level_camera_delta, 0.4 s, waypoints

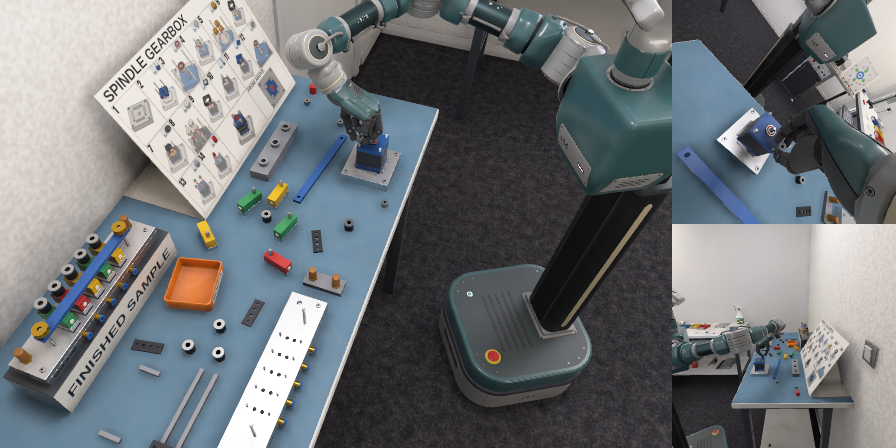R 53 797 857, -1 99 -12, 99 -1 -17, 8, tips 15 35 124, 24 57 125, 6 60 125, -10 41 59, -21 40 54. Base. Camera 915, 0 79 61, 100 0 0

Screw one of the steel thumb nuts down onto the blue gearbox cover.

R500509501500500500492t500504499i499498500m500498499r500501499l500501500 B500500500
